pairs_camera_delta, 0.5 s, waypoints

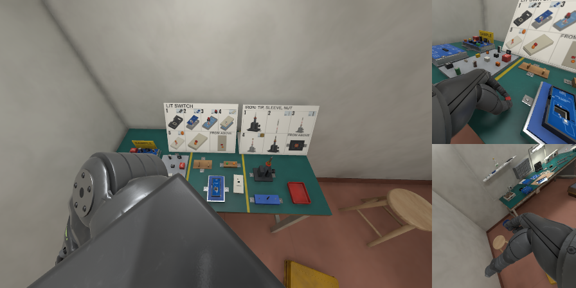R 535 80 43, 53 -35 77, 73 65 -21, 81, tips 13 -10 103, 18 89 104, 3 90 105, -11 90 102, -24 88 86. L -93 257 724, 43 3 90, 79 48 -39, 0, tips 13 -29 104, 14 -46 105, 5 -37 59, -8 -34 53, -18 -33 48. Base. Head 45 51. Camera 748, 0 -63 -78

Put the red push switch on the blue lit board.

R: position x=+0 y=+0 z=+0 rotation rx=-0.1 ry=+0.0 rz=+0.0 | L: position x=+3 y=-17 z=-18 rotation rx=+0.1 ry=+4.8 rz=+6.1 thumb thumb_x=+1 thumb_y=-4 thumb_z=-1 index index_x=+0 index_y=+4 index_z=-2 middle middle_x=+0 middle_y=+0 middle_z=+0 ring ring_x=+0 ring_y=-1 ring_z=-2 little little_x=+1 little_y=-1 little_z=-1 | base forward=+0 left=+0 turn_left=+0.0
